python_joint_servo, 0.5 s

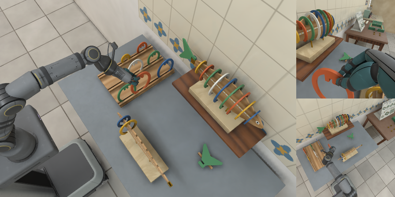R joints 18 28 23 78 118 -56 -50, 639 -117 342, 60 0 -80, 0 -100 0, 2, tips 13 32 105, 18 47 105, 3 47 105. Torso joints 584. Base. Camera 396 -542 1145, 25 35 -90, 80 -59 -1
arm.servo_j([0.320, 0.483, 0.410, 1.356, 2.064, -0.976, -0.876])
arm.gripper.move(0.002)
arm.move_thumb(0.013, 0.032, 0.105)
arm.move_index(0.018, 0.047, 0.105)
arm.move_middle(0.003, 0.047, 0.105)
torso.move(0.584)
base.move(0.000, 0.000, 0.000)

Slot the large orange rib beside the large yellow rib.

arm.servo_j([0.645, 0.108, 0.392, 1.649, 2.370, -0.773, -1.225])
arm.gripper.move(0.000)
arm.move_thumb(0.013, 0.038, 0.102)
arm.move_index(0.018, 0.043, 0.104)
arm.move_middle(0.004, 0.045, 0.104)
